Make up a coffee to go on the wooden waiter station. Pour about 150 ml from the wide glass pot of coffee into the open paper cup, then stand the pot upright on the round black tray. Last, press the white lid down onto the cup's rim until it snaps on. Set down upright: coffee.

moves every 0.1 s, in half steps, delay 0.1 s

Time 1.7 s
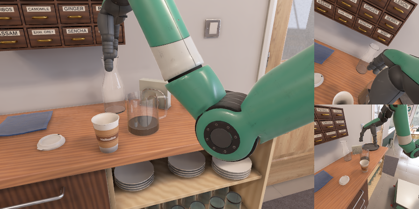C522 R467525399485599505481492598119t521486652i530630654m506630655

hold
Rt500498500i500503499m500501500
Rt500490496i500512494m500507496
Rt499481490i500521487m500514491
Rt500475483i500525481m500524483
Rt501479484i500520482m500523482
Rt501487488i500511488m500515487
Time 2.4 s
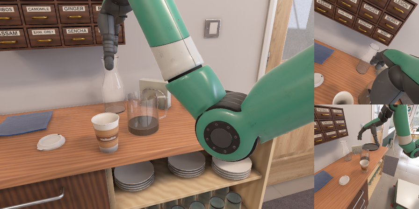C522 R466525399485599505480492598119t522459635i530657634m506656636

Rt497495494m500507493
Rt498498497i500502498
Rt500500499i500499501m500499501
R505502505500500502500t502506505i500493507m500493507
R513506514499498506500t502511510i500487511m500488511
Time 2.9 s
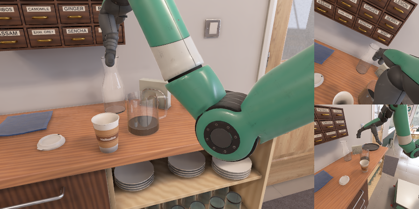C522 R467525399485599505480492598119t521457631i530657633m506658634

R530518528495496511500t501512510i500487511m500487511
R548530545494494517500t500511508i500487510m500487510
R560538558492494525500t500509506i500495504m500494504
R566548564490492531500i500494504m500494504
R568554565488492532500t500504502
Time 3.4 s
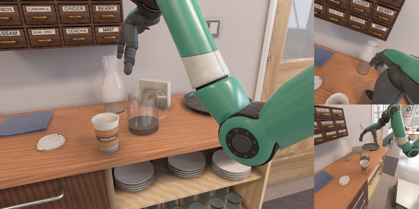C522 R479533412467594498476494597119t522474645i530642646m506642647

R567556562487492534500t500503501
R563558559489492534500t500500501
R560560556487492534500t500500499i500495502m500497501
R556562555488492532500t500496498i500500501m500499500
R555562553488492532500t500501500i500501500
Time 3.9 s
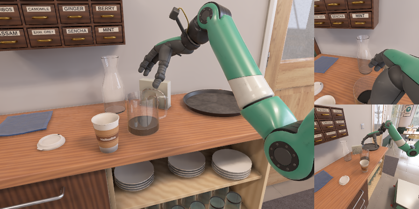C522 R495549427440578483469497595119t522475645i530637649m506638650

R551562550487494534500t500507502i500498500m500499500
R548564547485494533500t500502501i500500499m500501500
R546566547486492531500t500500501
R545566544486492531500t500498500
R541560541486494531500i500501500
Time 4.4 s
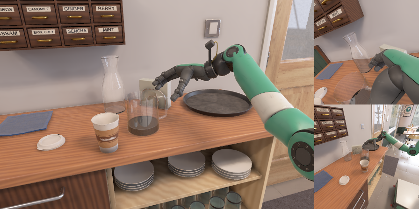C522 R508567441420551467461499592119t522477647i530638648m506639649

R538556536487496528500
R528544528491498520500
R518528519493498513500
R508514510496500507500
R503506503
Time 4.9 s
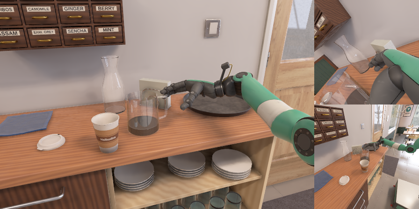C522 R514575447414535462459500591119t522478647i530639648m506639649

hold
hold
R489502495
R476506490498500501500
R457512483497502505500
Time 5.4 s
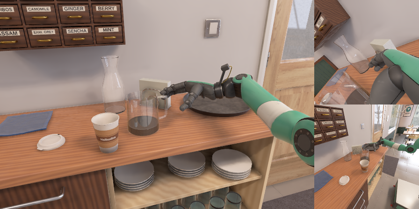C522 R510576445414534462460500592119t522478647i530639648m506639649

R440514477496504509500
R425514471496502509500
R421514468498502508500
R433510473499502506500
R452506480499502504500
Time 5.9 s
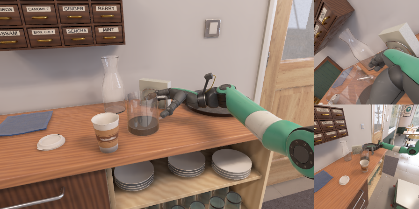C522 R491579438411527463462500592119t522478647i530639648m506639649

R468502488499500504500
R480502491
R489500495
hold
hold
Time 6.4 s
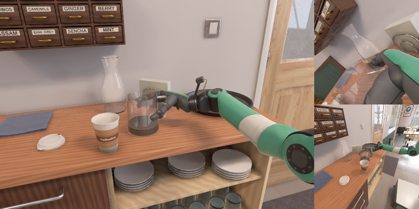C522 R487579436411526463461500592119t522478647i530639648m506639649

hold
Rt500505503i500495503m500495503
Rt500511506i500490506m500489505
Rt500512506i500489506m500488505
Rt500511504i500487504m500489503
Rt500511502i500488502m500490501
Rt500505501i500499500m500500499
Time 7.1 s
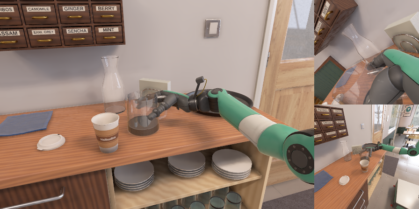C522 R487579436411526463461500592115t521490653i530625655m506625655

Rt500510502i500497501m500499500
Rt500520504i500490503m500497501
Rt500527504i499481504m500492501
R500500500
Rt500527503i499479503m500492500
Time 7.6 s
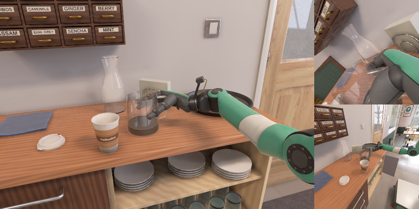C522 R487579436411526463461500592109t521494654i530625655m506623655

hold
Ri500481503
hold
hold
R500490498500502500500
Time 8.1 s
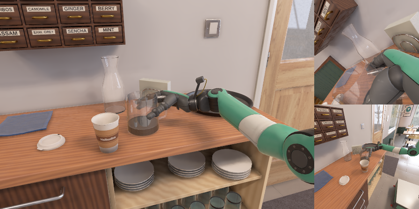C522 R487579436411526463461500592108t522494654i530623655m506622655

R499478498498502500500
R497454495496502499500
R498432493494504499500t504527503m501492500
R496410484491506496500
R490398475485506494500t506527503
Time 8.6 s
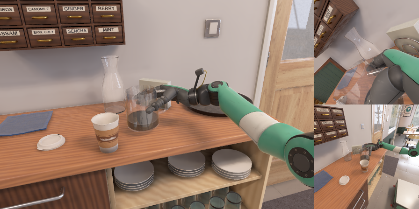C522 R487566434410526465465506593108t518494654i530622655m505623655

R484400459479506493500
R477412443473506491500
R473428427469506492500
R467444417465506491500
R466456415463506491500
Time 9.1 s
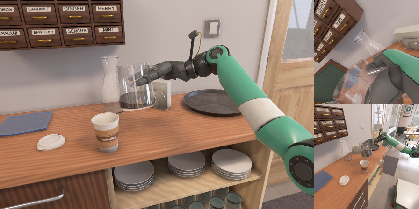C522 R481546419410525465472529591107t520495654i530622655m506622655

R466464415463504491500
R467480417463504491500
R467496419463504491500t506527503i499482503m500492501
R468514422463504493500
R471528429465502493500
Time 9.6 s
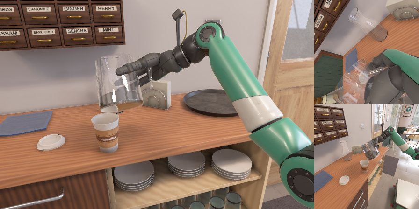C522 R472540396410521462482561577107t521495654i530623655m506622655

R475538436467502494500
R479546445469502492500
R484544457475500494500
R487538468483500496500
R493528480488500497500
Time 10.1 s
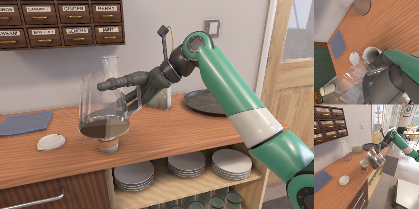C522 R466552381410515460488581557107t521495654i530623655m506622655

R497516489492500498500
R499506496
hold
hold
hold
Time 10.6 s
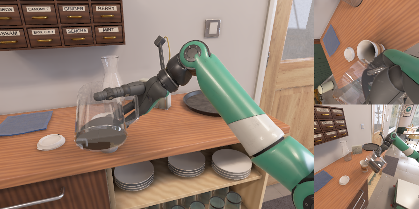C522 R465555379410515459489584554107t522495654i530623655m506622655

R501504502494500500500
R503514505490500499500
R504522507488500497500
R504524507488500497500t503526503
R502514507486500497500t500528502m500491500
